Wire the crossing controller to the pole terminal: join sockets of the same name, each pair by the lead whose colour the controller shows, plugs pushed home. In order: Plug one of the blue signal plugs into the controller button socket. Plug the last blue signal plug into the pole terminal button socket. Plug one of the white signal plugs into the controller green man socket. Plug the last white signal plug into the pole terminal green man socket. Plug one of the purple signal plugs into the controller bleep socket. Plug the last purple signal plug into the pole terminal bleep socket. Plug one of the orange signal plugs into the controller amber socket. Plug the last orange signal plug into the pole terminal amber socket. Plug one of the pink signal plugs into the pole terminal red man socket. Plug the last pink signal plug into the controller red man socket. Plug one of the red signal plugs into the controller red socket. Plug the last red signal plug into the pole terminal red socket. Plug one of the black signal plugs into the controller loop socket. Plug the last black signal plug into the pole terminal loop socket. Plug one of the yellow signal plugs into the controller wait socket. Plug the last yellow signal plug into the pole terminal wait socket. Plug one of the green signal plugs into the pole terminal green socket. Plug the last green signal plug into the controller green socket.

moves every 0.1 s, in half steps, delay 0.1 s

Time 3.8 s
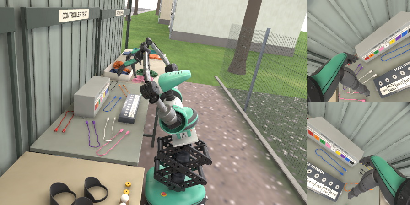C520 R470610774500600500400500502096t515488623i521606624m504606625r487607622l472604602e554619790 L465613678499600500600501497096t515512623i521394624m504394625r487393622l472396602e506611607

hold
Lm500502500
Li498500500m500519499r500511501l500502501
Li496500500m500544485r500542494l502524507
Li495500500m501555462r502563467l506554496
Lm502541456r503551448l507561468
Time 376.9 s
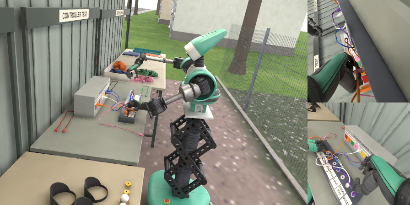C520 R471644767514596474412500453016t517525607i517568608m506544575r490541566l479539560e568601787 L467682685409531472530503405002t516466606i518444609m506455563r490456556l478458551e518633597

L488500500t503483489i505523485m500499498r500499498l500499499
L492506500t503487492i504519488
L498508500t503489494i504518490m500500499r500500499
L502508500t502488493m500501501
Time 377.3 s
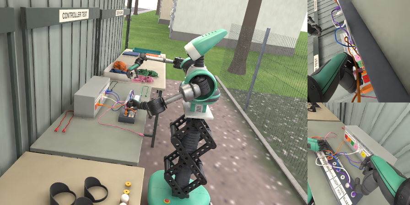C520 R471644767514596474412500453016t517525607i517568608m506544575r490541566l479539560e568601787 L465682685409531472530503405003t517467607i518444610m506454561r490456555l478457550e518633597

L504508500e500498502
L506512498t503485491i505520487r500500501l501501501e500498502
L504512498t504482489i505522485m500500501
Lt504480487i505524482
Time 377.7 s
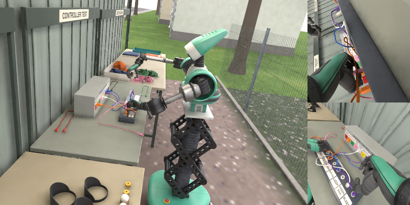C520 R471644768514596474412500453016t517525607i517568608m506544575r490541566l479539560e568601787 L466683686409530473530504405002t516467607i518444610m506455562r490456555l478458550e518632598

Lt505478485i506526480
Lt506476484i507527478
Lt506475483i507528476
hold
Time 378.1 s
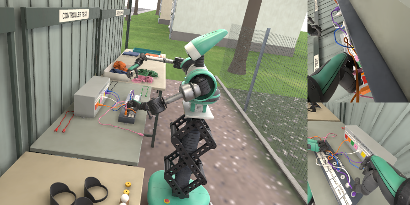C520 R471644768514596474412500453016t517525607i517568608m506544575r490541566l479539560e568601787 L466683686409530472530504405002t515466606i518444610m506455563r490456556l478458551e518632598

L502506498
L500502498
L500494498
L500490500
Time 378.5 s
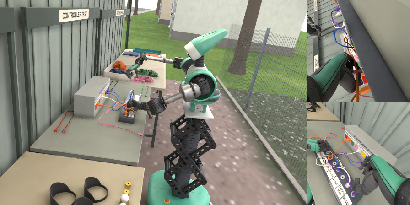C520 R471644767514596474412500453016t517525607i517568608m506544575r490541566l479539560e568601787 L465683686409530472530503405001t515466606i518444610m506455563r490456556l478458551e518632598

L502492504
L506498506t504479486i506525481m500500499
L506504504t504483490i505522485m500499498r499500498l500499499
L504506502t503488493i504518489
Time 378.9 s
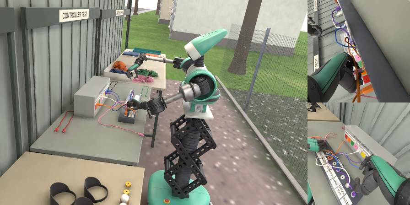C520 R471644767514596474412500453016t517525607i517568608m506544575r490541566l479539560e568601787 L466682686409531472530503405002t516466606i518444610m506455562r490456556l478458551e518632598

L502508500r500500499
L502508500t502488493m500501501r500500501l500500501
L502510498
L504510498t503485491i505520487l501501501
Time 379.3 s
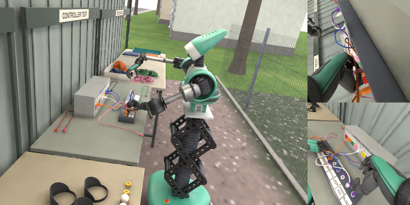C520 R471644767514596474412500453016t517525607i517568608m506544575r490541566l479539560e568601787 L466683686409530472530503405003t517467607i518444610m506454561r490456555l478457550e518633599

Lt503482489i505522485m500500501
Lt504480487i506524482
Lt504478485i506526480
Lt505476484i507527478
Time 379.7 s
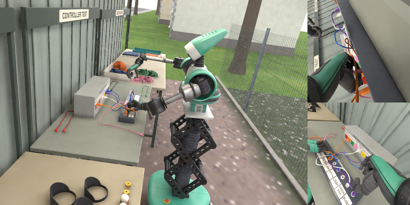C520 R471644768514596474412500453016t517525607i517568608m506544575r490541566l479539560e568601787 L467683687409530473530504405002t516467607i518444610m506455562r490456556l478458551e518633599

L502508498t505475483i507528477
L502510496
L502516494
L502520492
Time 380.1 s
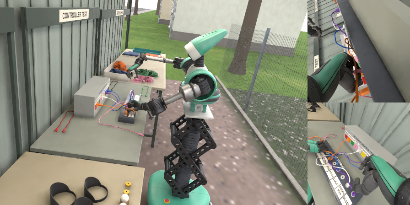C520 R471644767514596474412500453016t517525607i517568608m506544575r490541566l479539560e568601787 L467683687409530473530504405001t515466606i518444610m506455562r490456556l478458551e519633599

L504524492
L504526492
L504528490
hold
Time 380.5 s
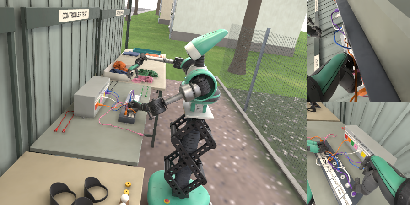C520 R471644768514596474412500453016t517525607i517568608m506544575r490541566l479539560e568601787 L467685687409530473530504405001t513465605i518443610m506455563r490456556l478458551e519634599

hold
L504520492
L502508496
L500494500
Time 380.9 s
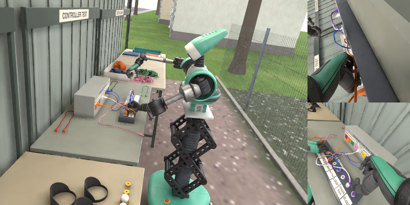C520 R471644768514596474412500453016t517525607i517568608m506544575r490541566l479539560e568601787 L467685686409531473530504405000t513464605i518442610m506455563r490456556l478458551e519634599

L498488500e492488498
L498486500
L500484500
L500484500
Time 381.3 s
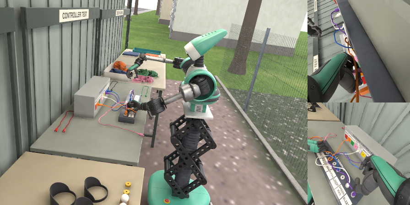C520 R471644767514596474412500453016t517525607i517568608m506544575r490541566l479539560e568601787 L466683686409531472530503405001t515464605i518443610m506455563r490456556l478458551e518633598

L500486500t505481488i506527480
L498486500t505485491i505524484m500499498r500499499l500499499
L498488500t504489494i504520488
L500488500t504490495i504519489m500500499r500500499
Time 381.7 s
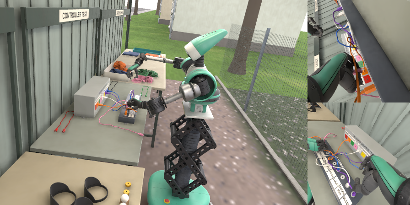C520 R471644767514596474412500453016t517525607i517568608m506544575r490541566l479539560e568601787 L466680686409531472530503405001t515465606i518443610m506454561r490456555l478458550e518632598

L500484500m500501501r500501500
L500480500
L500468498
L500454498t503488493l501501501e490476490
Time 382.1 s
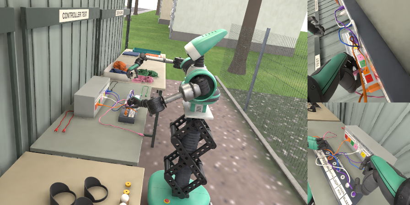C520 R471644768514596474412500453016t517525607i517568608m506544575r490541566l479539560e568601787 L466677687409531472530503405002t516467607i518444611m506455562r490457555l478457550e517631597

L500444500e488472490
L500444500e488474490
L500454500
L500468500
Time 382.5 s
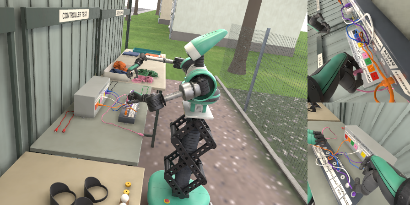C520 R471645767514596474412500453016t517525607i517568608m506544575r490541566l479539560e568601787 L466666686409531473530503405002t516467607i518444611m506455562r490457555l478458550e515626595

L500482500500500500500
hold
hold
hold
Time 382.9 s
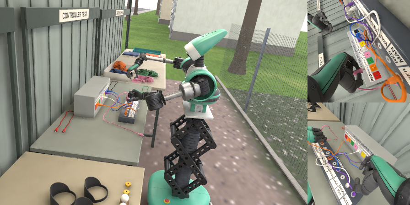C520 R471644767514596474412500453016t517525607i517568608m506544575r490541566l479539560e568601787 L466662686409531473530503405002t516467607i518444611m506455562r490457555l478458550e514624594

L500514500502506500500
L500528500504514502500
L500544498504524502500
L500552498506528504500
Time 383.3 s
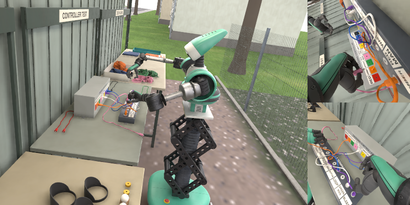C520 R471644768514596474412500453016t517525607i517568608m506544575r490541566l479539560e568601787 L466668687407530482521505402002t516467607i518444611m506455562r490457555l478458550e515625591

L500552498506526502500t503487492i504519487m500500501e511506474
L500548498504522502500t503488493i504518488e509506482
L500536500502514502500e506506490
L502528498502506500500
